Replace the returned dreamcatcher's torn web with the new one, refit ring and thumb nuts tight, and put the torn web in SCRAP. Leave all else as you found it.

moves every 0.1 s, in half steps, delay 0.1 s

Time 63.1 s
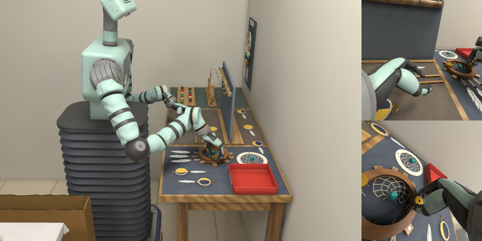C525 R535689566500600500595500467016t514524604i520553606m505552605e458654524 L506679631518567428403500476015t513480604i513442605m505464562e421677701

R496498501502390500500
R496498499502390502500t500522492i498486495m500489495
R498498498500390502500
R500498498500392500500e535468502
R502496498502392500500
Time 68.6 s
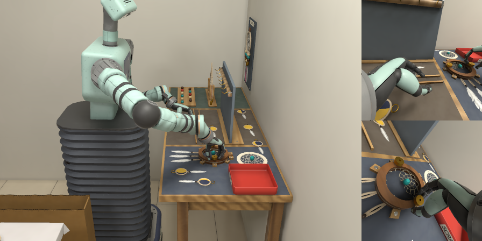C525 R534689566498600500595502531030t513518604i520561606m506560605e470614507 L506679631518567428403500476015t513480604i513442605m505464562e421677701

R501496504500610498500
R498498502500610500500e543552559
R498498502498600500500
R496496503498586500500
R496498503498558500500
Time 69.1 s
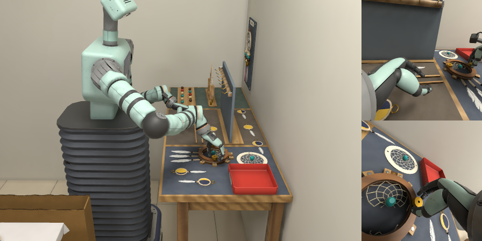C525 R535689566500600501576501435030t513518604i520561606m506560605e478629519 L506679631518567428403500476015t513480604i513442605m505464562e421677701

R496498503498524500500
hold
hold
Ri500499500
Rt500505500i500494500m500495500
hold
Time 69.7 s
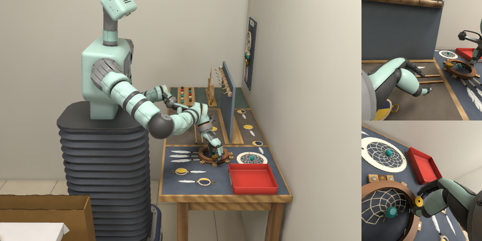C525 R535689566501600500557500418030t513518604i520561606m506560605e481632524 L506679631518567428403500476015t513480604i513442605m505464562e421677701

Ri500494500m500495500
Rt500499500i500494500m500495500
Ri500494500m500495500
Rt500501500i499498500m500499500
Rt501509499i499497499m500498499
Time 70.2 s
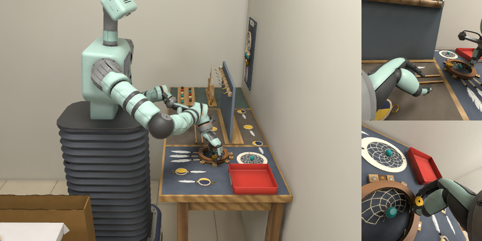C525 R535689566500600500557500418021t513520604i521553606m506554606e481632524 L506679631518567428403500476015t513480604i513442605m505464562e421677701

Rt501516496i499495497m499496497
Rt502518495i499493497m499494497
Rt501516495i499492497
R500496500498480500500t501516495i498490497m500492497
R498496500498448500500
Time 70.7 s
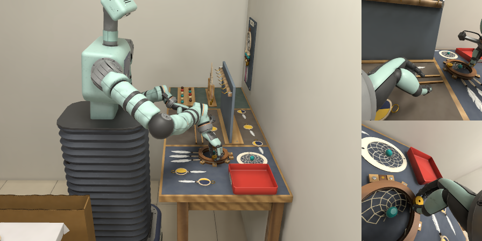C525 R535689566500600500559500419017t513523604i520553605m505554605e481632524 L506679631518567428403500476015t513480604i513442605m505464562e421677701

R498496500500422500500e469470449
R498496500500402500500
R498496500500392500500
R496496501500390500500
R496496501500390502500e477438463
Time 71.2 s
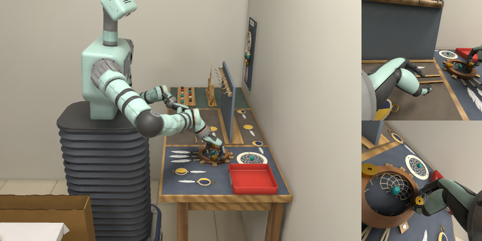C525 R535689566500600499600500490017t513523604i520553605m505553605e472624511 L506679631518567428403500476015t513480604i513442605m505464562e421677701

R496498501500390502500
R498496500502404500500e520428500
R500496500504428499500
R500496498502442500500
R502496498498446500500e512500508
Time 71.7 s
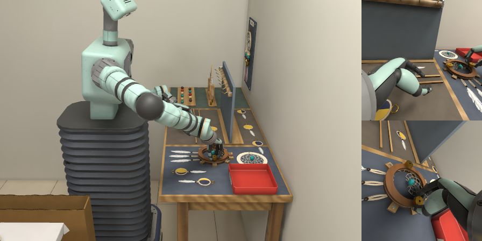C525 R534689566500600500572500570017t513523604i520553605m505553605e473606508 L506679631518567428403500476015t513480604i513442605m505464562e421677701

R502498498498430500500
R500496498500408502500
R498496498502394502500t499515496m500493498
R498496500502390502500
R498496500500390502500
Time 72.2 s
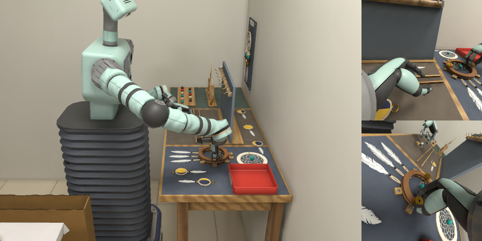C525 R535689566500600500498500600017t513524604i520554606m505554605e477615512 L506679631518567428403500476015t513480604i513442605m505464562e421677701

R498496500498392500500
R498496500498392500500
R498496500498390500500e556502588
R500496500498390500500
R500496500498392500500
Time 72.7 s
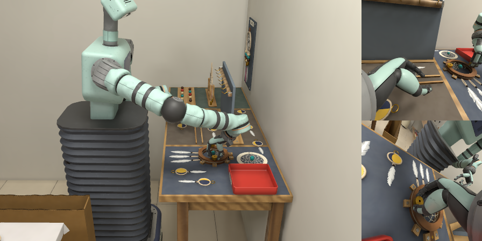C525 R535689566501600501413500549017t512524604i520553606m505554606e492620532 L506679631518567428403500476015t513480604i513442605m505464562e421677701

R498496500498390500500
R498496502496390499500e517494538
R498496502496390499500
R498496500498392500500
R498496502498392500500
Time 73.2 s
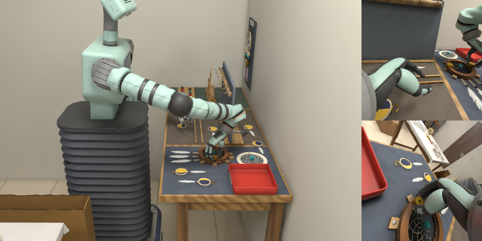C525 R535689566500600500414500449017t512523604i520553605m505554606e497619544 L506679631518567428403500476015t513480604i513442605m505464562e421677701

R498496502498392500500
R498496500500402500500
R498496500500416500500
R498496500500446498500
R498496500500480498500
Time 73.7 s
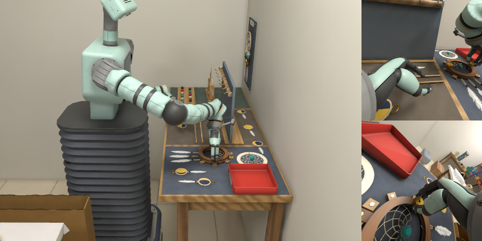C525 R535689566500600500487500401017t512523604i520553605m505554606e493625537 L506679631518567428403500476015t513480604i513442605m505464562e421677701

hold
R498498502
Rt502514496i499492498
R498496500500502500500t501506499i499496499m500496499
R498496500500504500500t500499500i499500500m500501500
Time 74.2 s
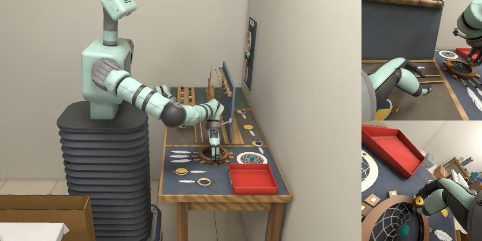C525 R535689566500600500491500400017t512523604i520553606m505554606e491626536 L506679631518567428403500476015t513480604i513442605m505464562e421677701

R498496500500526500500t500499500i500501500
R498498500500556500500t500499500i500502500m500502500
R498498502500580500500t500498500i500502500m500502500
R498496502500598500500t500497500i500504500m500504500
R498494500502606500500t501495500i500506500m500505500
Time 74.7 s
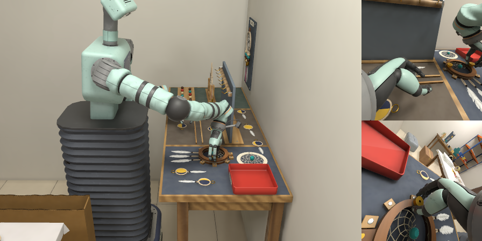C525 R535689566500600500445500416023t511520605i520556606m505557606e495622541 L506679631518567428403500476015t513480604i513442605m505464562e421677701

R498494498502608500500t501498500
R498496500500606500500
R498496500500606500500t501501500
R498496498500606500500
R498498498502606500500
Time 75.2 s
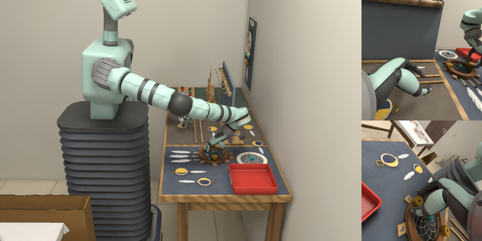C525 R535689567500600500400500505030t512518605i520561606m505561606e497619543 L506679631518567428403500476015t513480604i513442605m505464562e421677701

R498498498502606498500
R496498499500606498500i500499500
R496496499502608500500
R496496499502608500500
R496498499502606498500
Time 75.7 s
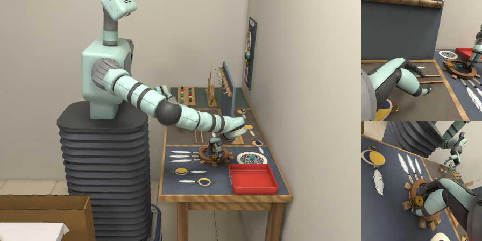C525 R535689566500600499445500584030t512518605i520561606m505561606e487619525 L506679631518567428403500476015t513480604i513442605m505464562e421677701

R496498501502606498500
R496496501500606498500
R498496500499604496500
R496496503501590496500
R493496505502572498500
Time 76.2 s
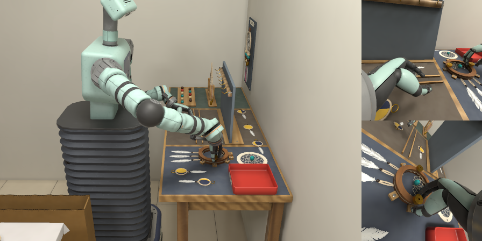C525 R535689565499600499551502586030t512518605i520560606m505561606e473612509 L506679631518567428403500476015t513480604i513442605m505464562e421677701

R493496507502562500500
R495496507502564500500e476542490
R497496505500582500500
R500496500500602498500
R502494500499610496500
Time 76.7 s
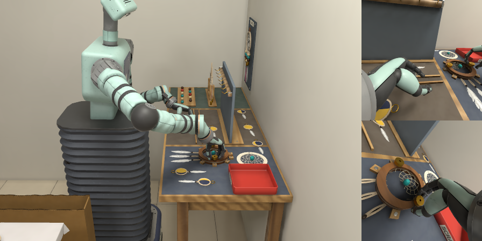C525 R534689566498600500595502531030t512518605i520560606m505561606e469615506 L506679631518567428403500476015t513480604i513442605m505464562e421677701

R500494502499610496500
R498496502498608498500
R498498502498606500500 L498498502
R496496503498594500500e540544564
R496496503498572500500
